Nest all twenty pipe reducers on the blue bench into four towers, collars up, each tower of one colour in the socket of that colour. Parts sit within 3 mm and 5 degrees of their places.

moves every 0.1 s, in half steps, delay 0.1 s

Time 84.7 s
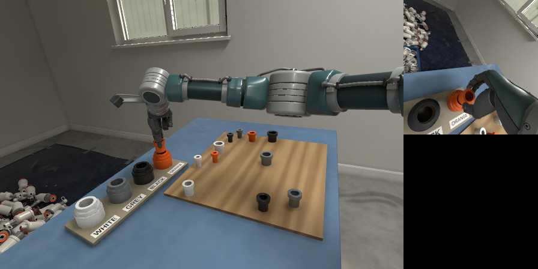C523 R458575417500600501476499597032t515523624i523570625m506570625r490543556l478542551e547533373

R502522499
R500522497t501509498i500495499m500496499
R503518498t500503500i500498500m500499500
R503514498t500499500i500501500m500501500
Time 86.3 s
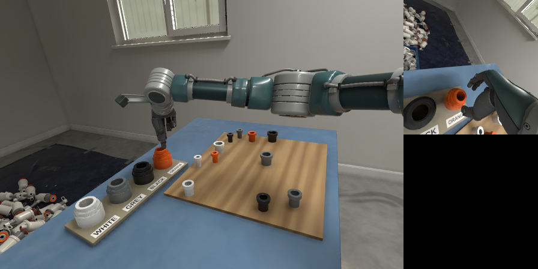C523 R463574418500600502476498597047t515516624i524578626m506578625r490540565l479539559e550534375

R606488530e598488543
R609500531
R609502531499502498500
R610504529
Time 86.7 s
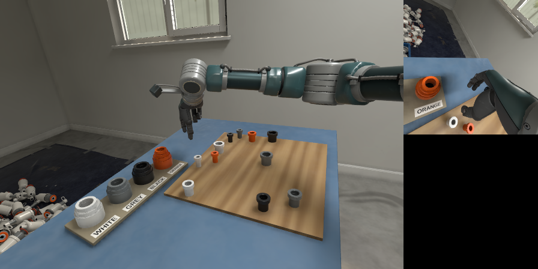C523 R485572426500600502476498597047t515516624i524578626m506578625r490540566l478539560e572531384

R609502531
R610502532
R609502531
R609504531
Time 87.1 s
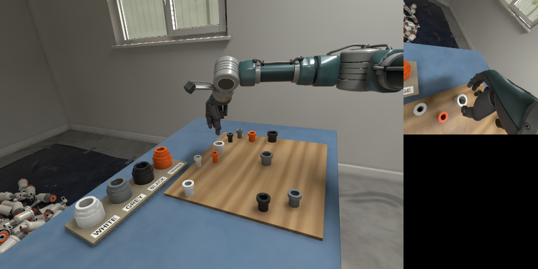C523 R508573433500600501477499597047t515516624i524578626m506578625r490540566l478539560e593525388

R609502531
R609502531
R609502531498502501500
R607504532
